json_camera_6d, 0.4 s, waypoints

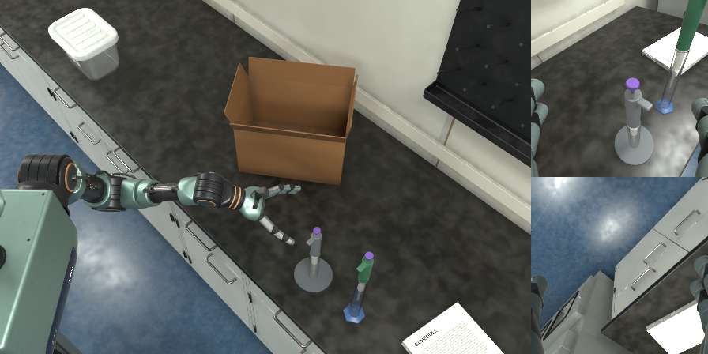R 104 552 1112, 4 57 82, 4 -82 57, 126, tips 0 -75 146, 12 74 147, -12 74 147. L 68 99 1451, 89 28 36, -10 89 -45, 126, tips 0 75 145, 12 -74 147, -12 -74 147. Camera 1594, -4 -57 -82
{"right": {"position": [0.104, 0.552, 1.112], "rotation": [-0.999, -0.012, 0.051, 0.039, -0.822, 0.568], "gripper": 0.126, "thumb": [0.000, -0.075, 0.146], "index": [0.012, 0.074, 0.147], "middle": [-0.012, 0.074, 0.147]}, "left": {"position": [0.068, 0.099, 1.451], "rotation": [0.442, -0.362, -0.821, -0.103, 0.889, -0.447], "gripper": 0.126, "thumb": [0.000, 0.075, 0.145], "index": [0.012, -0.074, 0.147], "middle": [-0.012, -0.074, 0.147]}}

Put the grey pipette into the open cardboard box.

{"right": {"position": [0.104, 0.552, 1.112], "rotation": [-0.999, -0.012, 0.052, 0.039, -0.822, 0.568], "gripper": 0.126, "thumb": [0.000, -0.075, 0.146], "index": [0.012, 0.074, 0.147], "middle": [-0.012, 0.074, 0.147]}, "left": {"position": [0.069, 0.149, 1.476], "rotation": [0.420, -0.474, -0.774, 0.024, 0.858, -0.513], "gripper": 0.104, "thumb": [0.000, 0.061, 0.146], "index": [0.012, -0.058, 0.147], "middle": [-0.012, -0.058, 0.147]}}
